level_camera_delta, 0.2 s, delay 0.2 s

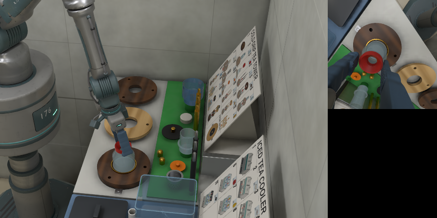R -126 1101 1193, 16 99 6, -40 1 92, 58. Base. Camera 1213, 1 63 78, 100 -2 0

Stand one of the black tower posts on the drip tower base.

R500494502500500500507 B500500500
